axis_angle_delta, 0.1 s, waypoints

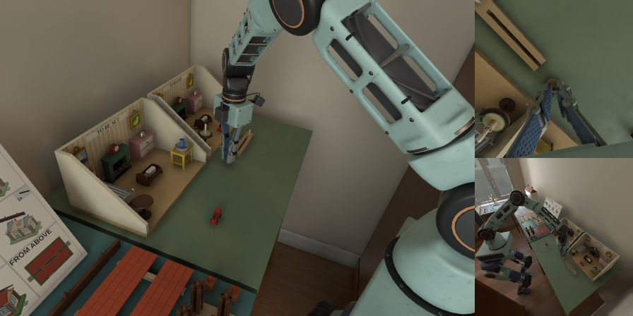R 581 -140 32, 0 -1 -100, -100 10 0, 11. Base. Camera 103 436 557, 50 -65 -58, -74 -66 10

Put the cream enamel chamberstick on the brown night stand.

position: -0.1 2.0 2.2; rotation: 0.00 0.00 -1.00 7.6; gripper: 0.9
base: 0.0 0.0 0.0
